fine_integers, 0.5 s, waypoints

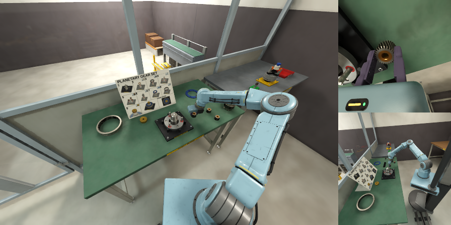R 606 2 69, 20 5 -98, 25 -97 0, 33. Base. Head 2 46. Camera 21 187 673, 70 2 -72, 3 -100 0
60589,180,6867,-30795,-3917,-3144,3338,0,0,0,281,8006

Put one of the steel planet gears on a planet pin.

60432,16301,15680,-28531,-10954,-2947,85,2,-7,-2,277,8006
